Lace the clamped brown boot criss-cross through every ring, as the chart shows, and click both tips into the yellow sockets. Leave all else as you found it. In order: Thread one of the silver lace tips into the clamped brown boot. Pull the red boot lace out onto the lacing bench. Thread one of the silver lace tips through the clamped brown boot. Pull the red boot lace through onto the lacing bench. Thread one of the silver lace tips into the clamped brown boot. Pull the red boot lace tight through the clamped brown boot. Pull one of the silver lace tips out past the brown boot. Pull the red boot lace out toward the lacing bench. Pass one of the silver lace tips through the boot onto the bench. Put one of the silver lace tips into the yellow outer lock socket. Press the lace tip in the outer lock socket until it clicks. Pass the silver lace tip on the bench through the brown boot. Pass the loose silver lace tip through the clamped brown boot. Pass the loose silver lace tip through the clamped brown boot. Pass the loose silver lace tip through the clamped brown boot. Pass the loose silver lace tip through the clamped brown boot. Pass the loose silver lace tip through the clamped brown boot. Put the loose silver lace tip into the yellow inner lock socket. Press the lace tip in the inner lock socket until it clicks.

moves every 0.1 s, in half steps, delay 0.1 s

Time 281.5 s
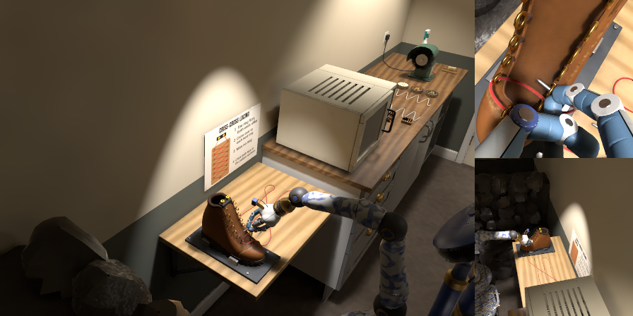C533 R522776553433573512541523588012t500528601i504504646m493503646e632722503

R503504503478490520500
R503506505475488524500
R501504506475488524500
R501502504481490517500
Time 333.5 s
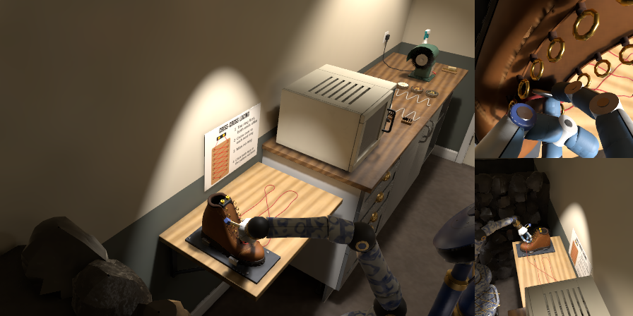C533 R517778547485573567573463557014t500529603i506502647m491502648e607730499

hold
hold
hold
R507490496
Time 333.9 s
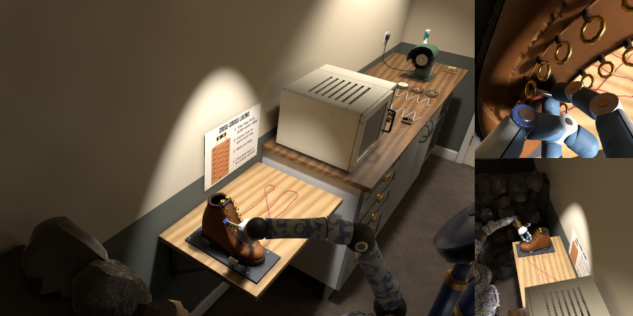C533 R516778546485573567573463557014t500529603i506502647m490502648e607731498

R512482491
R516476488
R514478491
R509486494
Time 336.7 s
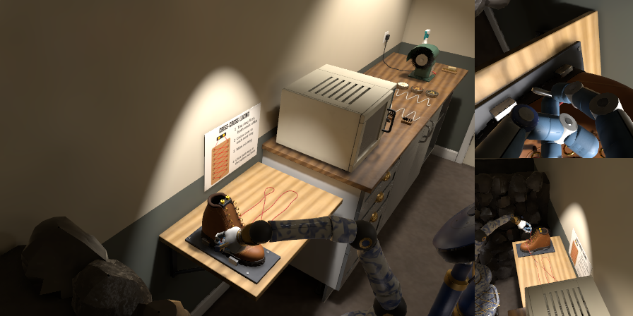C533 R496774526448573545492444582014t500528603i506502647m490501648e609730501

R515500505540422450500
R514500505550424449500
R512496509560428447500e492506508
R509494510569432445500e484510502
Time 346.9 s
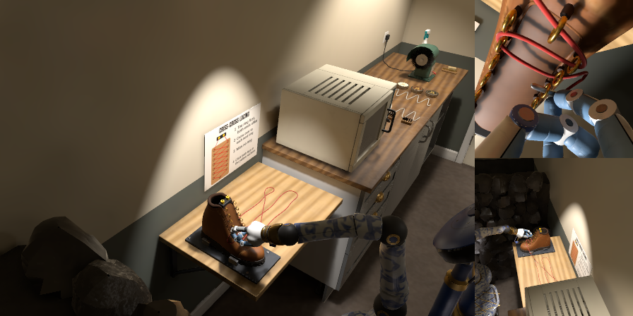C533 R509774541431551552443507418017t500528601i499509647m490504647e630722499

R498500500502522491500t500500501i508494500m505500499
R498500500503522493500i516491500m507500497
R498500499503522493500i516491500m507500497
R498500499503520493500t500500502i516492499m507500497
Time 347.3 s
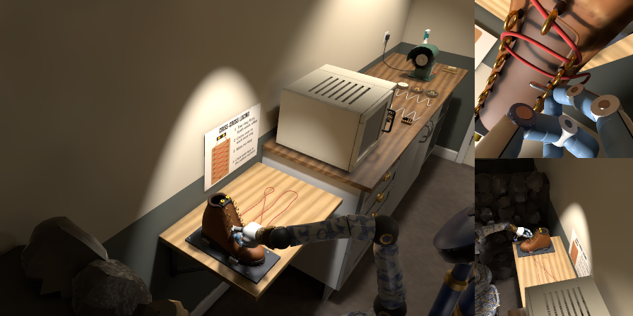C533 R509774541443554562432512428013t500528601i507504647m493504647e624724501

R498500499501514494500i503499499m501500499
Ri494503499m497500501
Rt500500498i484506499m494500502
Ri484508500m491499504
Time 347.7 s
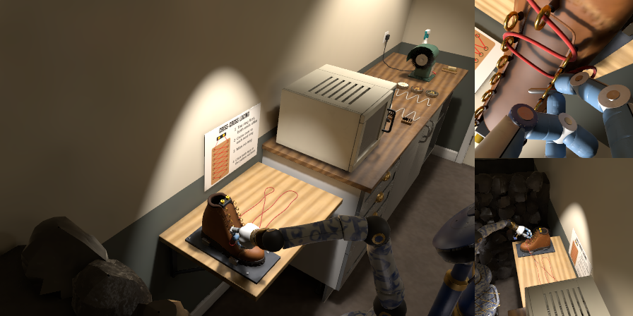C533 R509774541452556568426515435016t500528603i515501646m497504645e619726502

Ri491502500m493499503
Ri498498500
Ri504494499m500501500
Rt500500501i501497500m490506501
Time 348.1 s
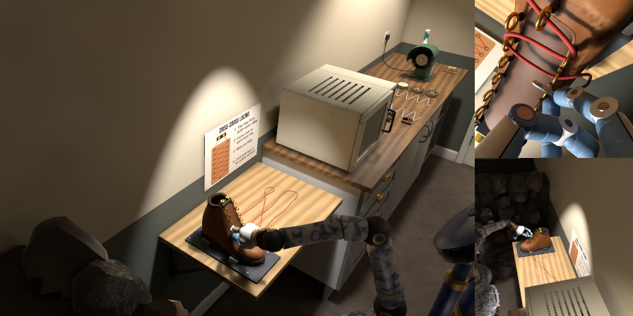C533 R509774541452556568426515435015t500528601i503507647m489503648e619726502

R500500502500502500500m492505500
Rt500500501i498503500m491504499
Rt500500501i498503500m491504499
Ri499503500m491504499
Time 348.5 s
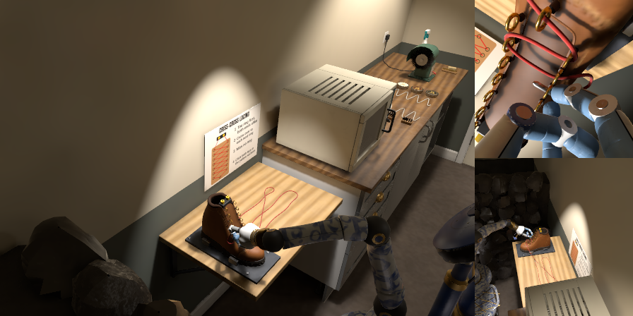C533 R509774541452556568425515435019t500528602i504504647m483507647e619726502

Rt500500499i499502500m494503501
Rt500500498m499501502
hold
Ri501500500m503500501
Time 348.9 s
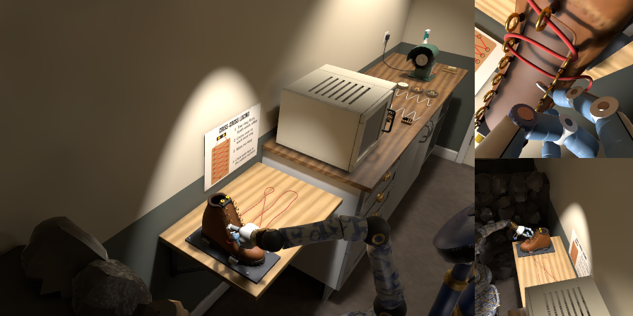C533 R509774541452556568425515435025t500528601i502507646m476510648e619726502

Rm504501500
Rt500500501m505501500
Rt500500502m505502500
hold
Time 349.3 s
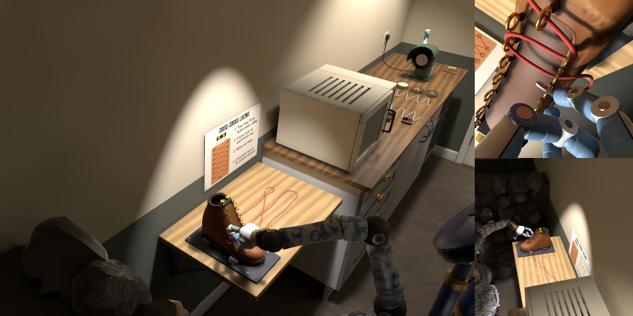C533 R509774541452555568425515435024t500528600i503507646m479511648e619726502

Rm501501499
Rm497500499
R500502500m494499499
R502502500m491498500
R505502497m495499500
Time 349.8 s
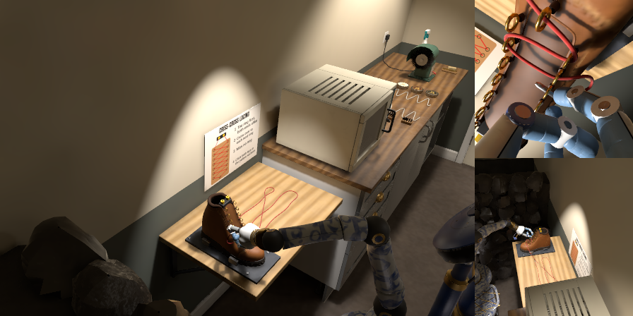C533 R509774541452556568425515435023t500528602i503507646m479511647e619726502

R507498494m500500501
R508494492i502499500m503502500
R510494491i503498500
R509494494m502502499
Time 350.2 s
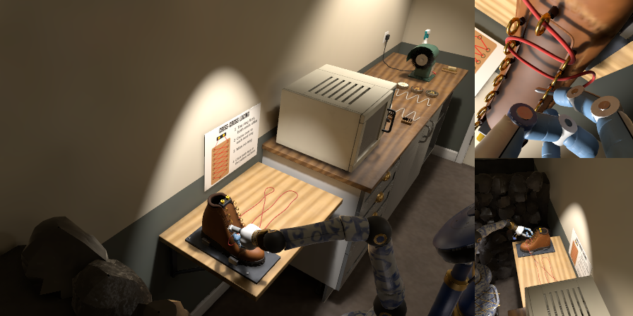C533 R510774540452556568425515435025t500528602i503507646m476510648e620725501

hold
Ri501499500
Ri501499500m499501499
Ri509504500
hold
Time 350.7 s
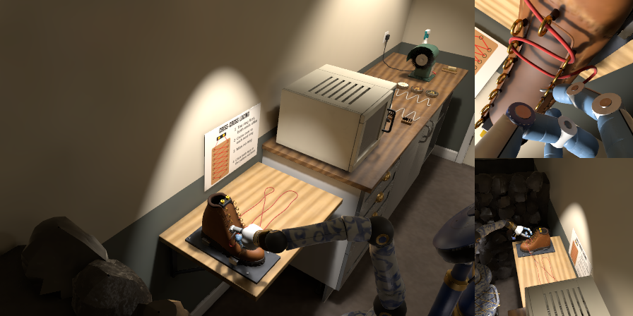C533 R511773539452556568425515435025t500528602i506504646m478512647e621725500

Ri509505499m500501500
Ri510506500
Ri510505500
Ri508504501
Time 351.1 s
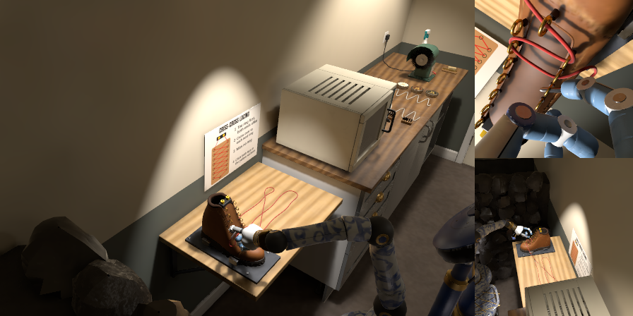C533 R511773539452556568425515435032t500528602i515509646m477513646e621725500

Ri504502501
hold
hold
hold
R502500500499504504500
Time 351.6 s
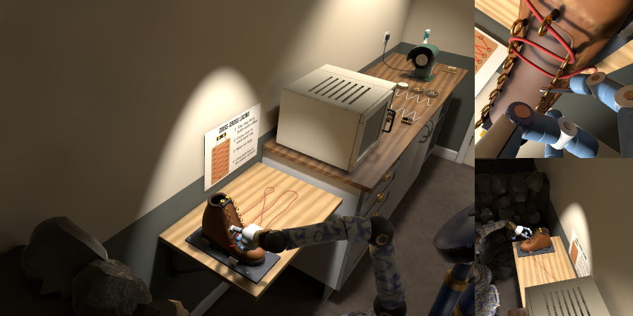C533 R511773539452556568425515435038t500528602i523513647m477514646e621725500

R503500497498510511500
R506498492497520523500
R507498488498532533500
R509498486494542545500
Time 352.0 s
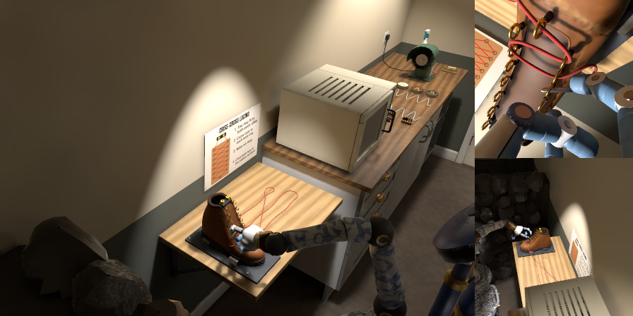C533 R512773539453553571420508441038t500528602i523513647m477514646e621725499

R509500486491548551500
R505502486490552554500
R500508490488554552500
R496510493488554552500
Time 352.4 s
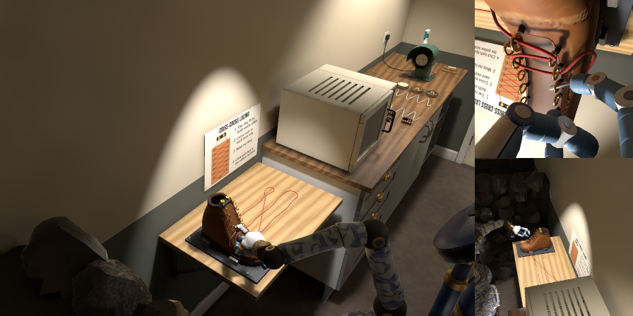C533 R514773536462543582408475470038t500528602i523513647m477514646e615727498

R496510493489554552500e439530502
R496510491496552552500e438534498
R496510493500550553500e443536493
R498508492504542551500
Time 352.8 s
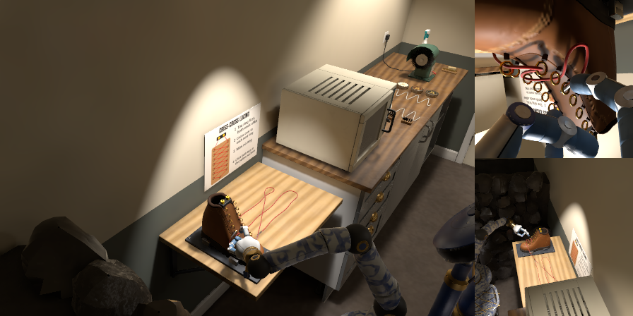C533 R514775535481539590419442508038t500528602i523513647m477514646e603733498

R497508495504534542500
R495508497505526532500
R492508502505518519500
R490510509502508510500
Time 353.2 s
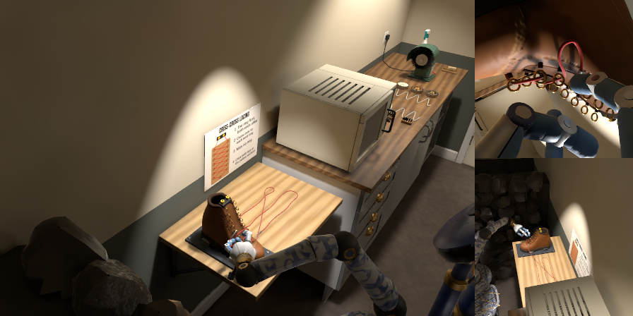C533 R514776534494533594445420525038t500528602i523513647m477514646e594739495

R486512511501502504500
R490510509
hold
hold
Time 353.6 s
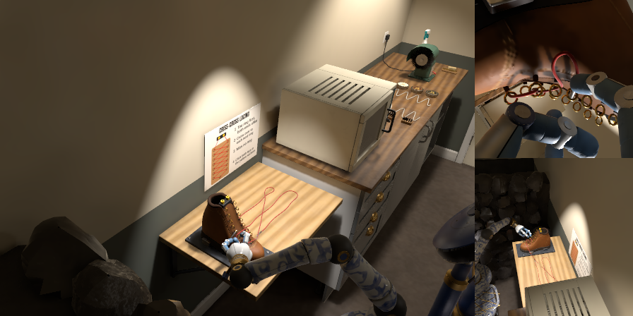C533 R511779536496532595450418526038t500528602i523513647m477514646e591742495

hold
R500500502496496501500
R500500502493492504500
R503498505485484506500
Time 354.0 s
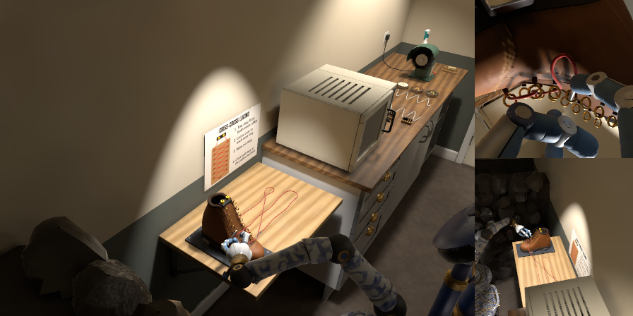C533 R511779536494534594450418526038t500528602i523513647m477514646e591741496

R502500508478474509500
R505498511474466512500
R505500511473464515500
R505500511475464514500
